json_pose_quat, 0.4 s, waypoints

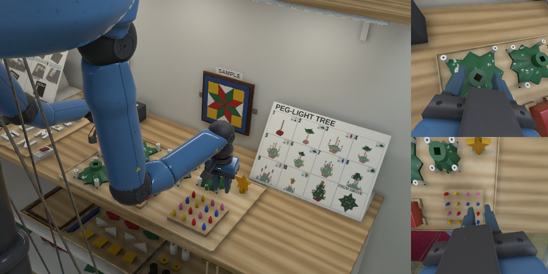R 455 -348 139, 21 0 -98, 0 -100 0, 25. L 663 112 88, 56 -37 -74, -55 -84 0, 62. Base. Camera -604 -678 989, 80 30 -52, 37 -93 4
{"right": {"position": [0.455, -0.348, 0.139], "rotation": [0.000, -0.994, -0.001, -0.105], "gripper": 0.025}, "left": {"position": [0.663, 0.112, 0.088], "rotation": [0.103, 0.895, -0.265, 0.344], "gripper": 0.062}, "base": [0.000, 0.000, 0.000]}

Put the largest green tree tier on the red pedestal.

{"left": {"position": [0.663, 0.112, 0.066]}}
